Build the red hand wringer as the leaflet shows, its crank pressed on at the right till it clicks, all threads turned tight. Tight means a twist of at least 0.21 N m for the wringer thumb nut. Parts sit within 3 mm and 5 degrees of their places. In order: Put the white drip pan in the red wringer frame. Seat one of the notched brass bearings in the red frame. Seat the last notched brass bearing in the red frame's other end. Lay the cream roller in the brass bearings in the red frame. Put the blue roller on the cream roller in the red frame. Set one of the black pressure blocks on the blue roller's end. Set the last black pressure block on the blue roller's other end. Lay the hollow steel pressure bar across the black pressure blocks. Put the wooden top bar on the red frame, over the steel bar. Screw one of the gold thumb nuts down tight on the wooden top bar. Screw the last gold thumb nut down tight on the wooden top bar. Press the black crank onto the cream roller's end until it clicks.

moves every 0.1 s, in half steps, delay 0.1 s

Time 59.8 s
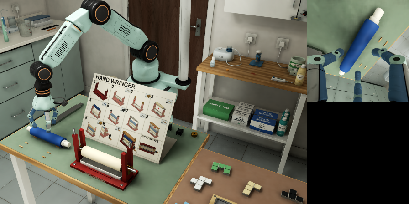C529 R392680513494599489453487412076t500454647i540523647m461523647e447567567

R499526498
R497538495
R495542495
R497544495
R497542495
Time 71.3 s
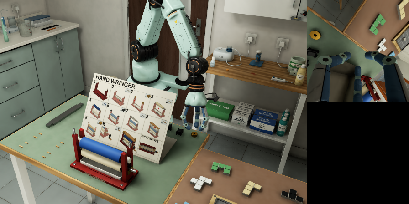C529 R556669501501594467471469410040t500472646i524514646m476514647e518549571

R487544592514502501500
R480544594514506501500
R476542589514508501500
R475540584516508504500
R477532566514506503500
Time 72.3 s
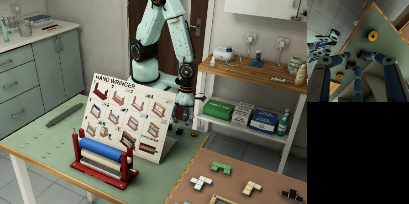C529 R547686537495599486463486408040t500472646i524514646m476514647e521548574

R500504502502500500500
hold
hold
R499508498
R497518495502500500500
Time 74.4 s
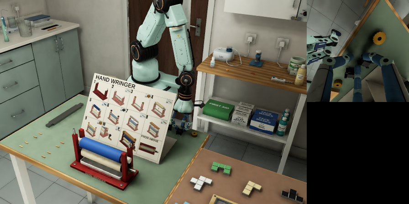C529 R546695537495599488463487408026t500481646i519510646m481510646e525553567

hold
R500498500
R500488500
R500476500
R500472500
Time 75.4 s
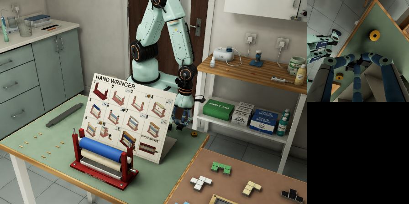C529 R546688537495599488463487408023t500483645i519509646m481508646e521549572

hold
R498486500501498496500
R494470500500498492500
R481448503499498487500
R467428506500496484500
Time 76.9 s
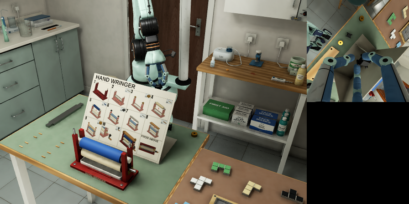C529 R516637542519593469477474406023t500483645i519509646m481508646e489535632

R431426487482494524500
R428436476482496529500
R422454456486500530500
R420474443493506529500
R420496432498508524500
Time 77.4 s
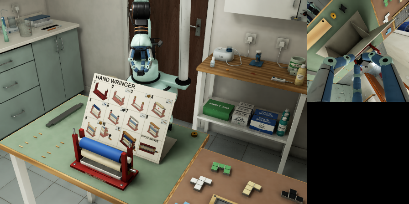C529 R496620536500589455488456411023t500483645i519509646m481508646e492538647

R421512429501510519500
R421522429505512514500
R421528429506512510500
R423534429507512506500
R427538430508514502500
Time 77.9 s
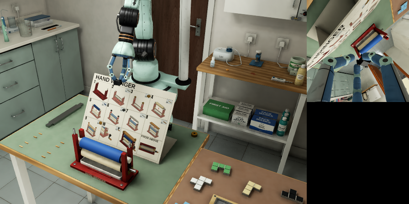C529 R474624518485590459485457411023t500483645i519509646m481508646e495533625

R426542432509514498500
R426544432509514496500
R427548430510516494500
R431550431510516492500
R434552436510516492500
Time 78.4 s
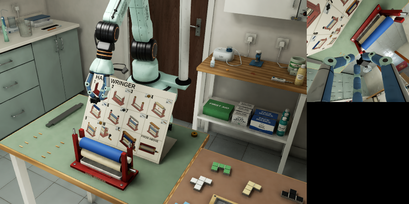C529 R455635500485594470471467410023t500483645i519509646m481508646e489537595

R440550442510516492500
R454544453510512492500
R467534467507510496500
R479524478503508497500
R487518486502504499500
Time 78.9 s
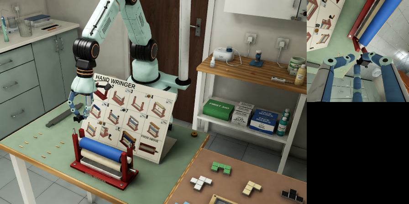C529 R442647487489598481458478412023t500483645i519509646m481508646e478548573

R492512492502502499500
R497508495
hold
R500500500
R500500500
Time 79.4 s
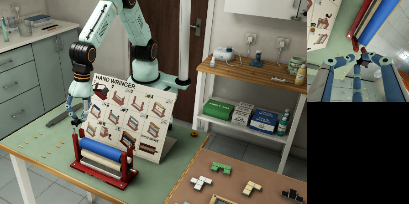C529 R440649485490598482457480412023t500483645i519509646m481508646e476551569

hold
R500502500
R502514500
R502528500
R500536500498500500500
R500538500
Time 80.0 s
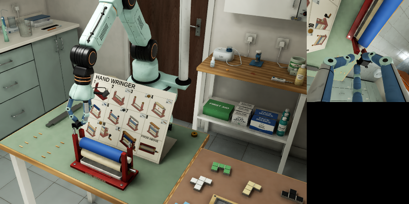C529 R441653485490598482457479412023t500483645i519509646m481508646e476551568

R500530500
R500524500
R500528500
R500536500
R500532500
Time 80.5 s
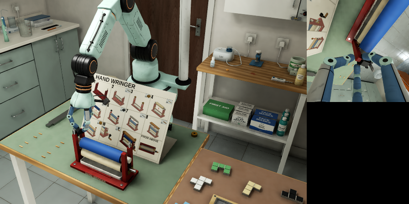C529 R440662485490598482457479412023t500483645i519509646m481508646e475554565

R500522500
R500510500t500498500i497500499m503501499
Rt500493501i501502500m499503500
Rt500491501i504504500m496505500
Rm496505500
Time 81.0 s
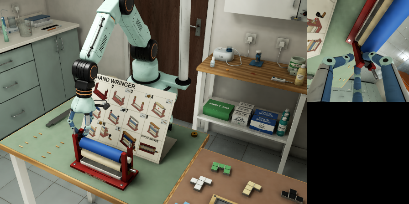C529 R440666485490598482457479412028t500479646i520511646m480510646e474556563

Ri504503500m496504500
Ri502501500m498501500
hold
hold
R500484500
R500466500
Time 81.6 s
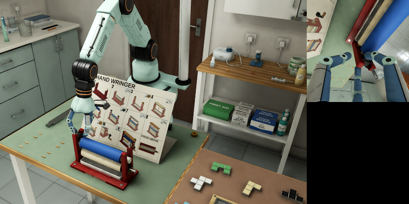C529 R440666485490598482457479412038t500473646i524514646m476514646e474556563

R500448500
R500438500t500498500i501501500m499501500
R502446500
R507460504498500501500
R523464514493500502500
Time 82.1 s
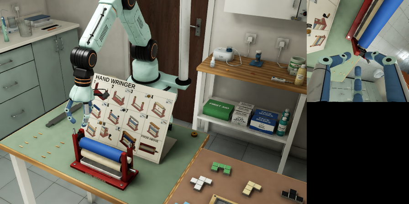C529 R441653485490598481457479413040t500472646i524514646m476514646e476551568

R541460525489500503500
R561452538485498502500
R573444547483498502500
R579442553485500500500
R578444557486500499500
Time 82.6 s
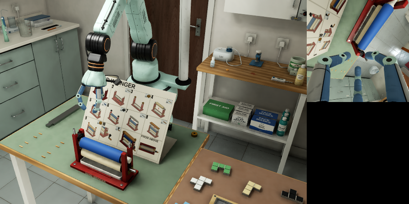C529 R453641493487595470458467415041t500472646i525514646m475514646e485541584

R576448558488500497500
R576450558489502495500
R578456561491502494500
R577460565496502493500
R578464567498500493500
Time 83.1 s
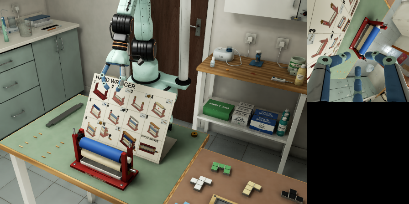C529 R475626509489590459456458420041t500471646i525514646m475514646e494534612

R578472567498498491500
R579484570502496492500
R581498572506492493500
R580520566512488495500
R576540558515484498500
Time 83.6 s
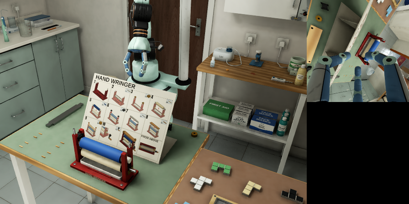C529 R496620528495590458456460420041t500471646i525514646m475514646e491535636

R569562546519482499500
R564578539521480499500
R557590529520480501500
R549594519522480501500
R544600513523482500500
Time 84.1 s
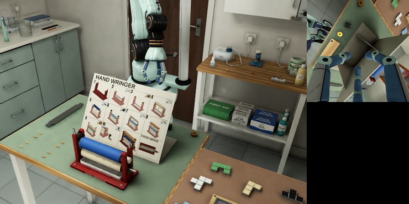C529 R515638541501596472470473408041t500471646i525514646m475514646e487534628

R541602510523484498500
R537602507523488498500
R536602505523490498500
R532596504523494498500
R530592505521496497500
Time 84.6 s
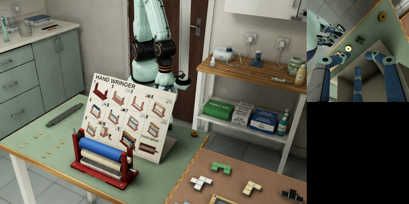C529 R526666544503600494483495402041t500471646i525514646m475514646e499536596

R524576504519498499500
R516558502515498500500
R510540501510500501500
R506526500506500501500
R504514501503500503500
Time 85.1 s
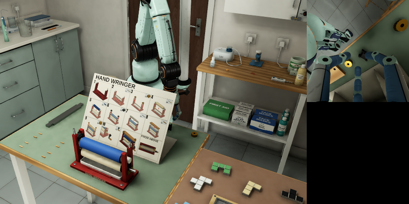C529 R532685545503599511485511402041t500471646i525514646m475514646e509546573

R502506500
R500502500502500500500
hold
hold
hold
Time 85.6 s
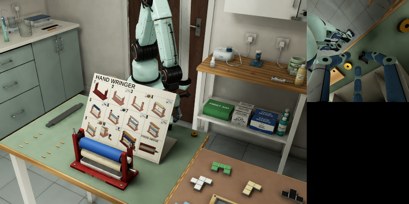C529 R532687545502599513485513402041t500471646i525514646m475514646e511548570

R500508502
R501516502
R501524502
R501528502
R499524504
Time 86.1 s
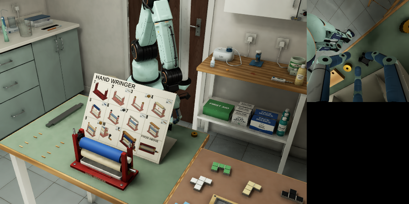C529 R532691545502599513485513402041t500471646i525514646m475514646e512550568

R500514502
R500508502
hold
hold
Rt500504500i497498500m504498500
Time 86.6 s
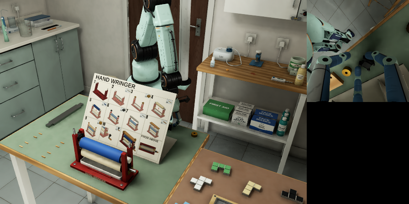C529 R532695546502599513485514402041t500471646i525514646m475514646e513552565

hold
Rt500504500m504498500
Rt500504500i497498500m504498500
Rt500504500i497498500m504498500
Rt500504500i497498500m503498500
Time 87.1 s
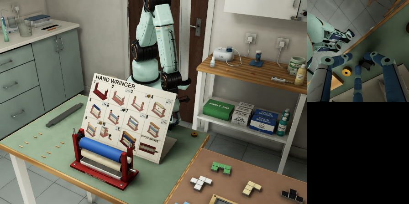C529 R532695546502599513485513402031t500477646i521512646m480512646e513552565

Rt500501500i499499500m500499500
Rt500502499i496498498m504498498
Rt500502499i495498498m505497498
Rt500503499i494497498m506497498
hold
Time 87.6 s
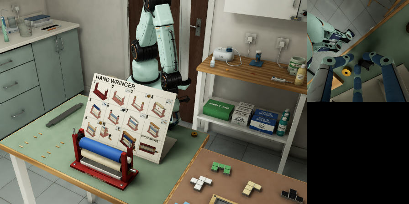C529 R532694546502599513485513402026t500481646i520510646m481510646e513552565

hold
R500498500
R500486500
R500476500
R500472500
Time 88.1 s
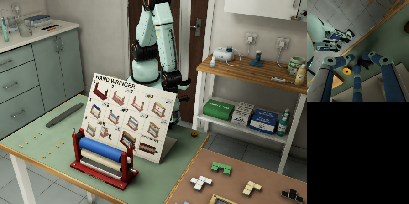C529 R532692546502599513485513402024t500482645i519509646m481509646e513551566

R500474500
R500482500
R500490500
hold
hold
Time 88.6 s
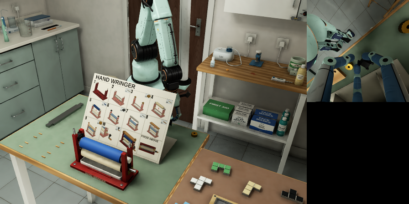C529 R532687546502599513485513402024t500482645i519509646m481509646e511548570

hold
R506492493495500497500
R515484483489502495500
R530474462483504496500
R545464443478506497500
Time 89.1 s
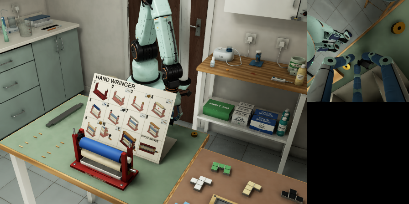C529 R535685543504600508484508402024t500482645i519509646m481509646e510546572

R555460427474508496500
R557460420472510495500
R554464415474512498500
R552466410476514498500
R544468406476516496500
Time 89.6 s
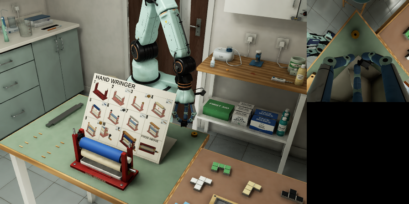C529 R549675521507598484475486404024t500482645i519509646m481508646e513545576

R537470404476516496500
R522470403480516497500
R507466399482516498500
R484464401486516497500
R462462406492514498500
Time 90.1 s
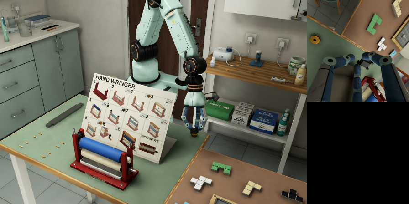C529 R556665494505594466460470413023t500482645i519509646m481508646e517549571

R441460415498510500500
R429460429504508499500
R419462438508506500500
R413466445512504501500
R407468450514502501500
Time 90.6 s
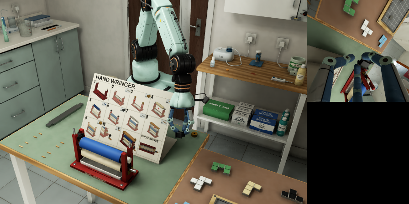C529 R537655474504595468453474416023t500482645i519509646m481508646e510552565

R402470455518500502500
R401476461520500503500
R398480462522500501500
R401488467524500502500
R406494470524500502500
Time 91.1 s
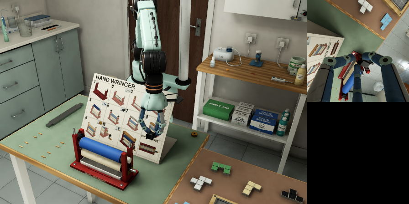C529 R510648463503599487453490412023t500482645i519509646m481508646e501559555

R423500479520500501500
R440504485516500502500
R459504490510500502500
R475504494506500501500
R484504496504500501500
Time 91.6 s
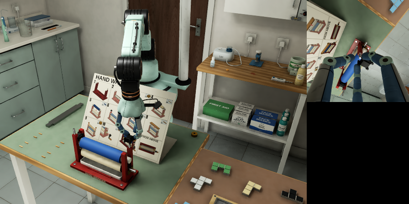C529 R493648458502600502453503412023t500482645i519509646m481508646e494572543

R490504498
R496504499
hold
hold
R500514498500498500500
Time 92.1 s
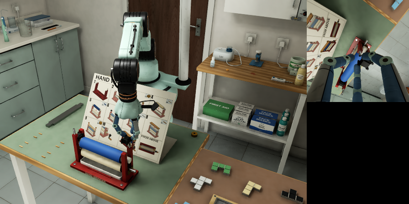C529 R491649458501600504453504412023t500482645i519509646m481508646e493574542

R500528498
R500536500
R502534500
R502530500
R500524500
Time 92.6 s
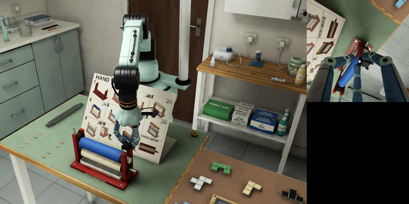C529 R491656458501600504454504411023t500482645i519509646m481508646e493576540

R498530500
R498536500
R500532498
R500520498
R500512500t500498500i497501499m503500499
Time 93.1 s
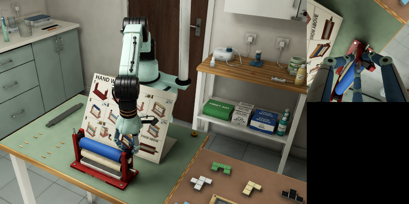C529 R491664457501600504454504411023t500482645i519509646m481508646e492578539

Rt500494501i501503500m499503500
Rt500491501i504504500m496505500
Ri504504501m495505500
hold
hold
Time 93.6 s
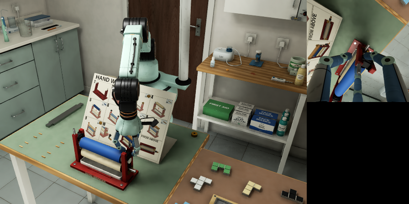C529 R491665457501600504454504411036t500474646i523513646m478513646e492579538

hold
Rm500500501
hold
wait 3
Rm500500499
hold
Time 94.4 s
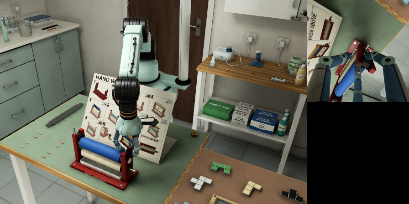C529 R491665457501600504454504411038t500473646i524514647m477513647e492579538

hold
R500484500
R500466500
R502448500m500500501
R500438500t500493501i505503500m494504501
R493444502496498499500t500486501i512507500m488507501
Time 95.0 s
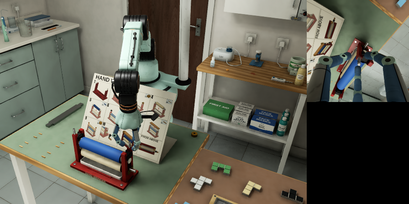C529 R491657458501600503454504411038t500473646i524514647m477513647e493577540

R483454510492496500500t500487500
R457460524485490502500
R432464541478486505500
R419470552475482508500m498501499
R414478557479480511500
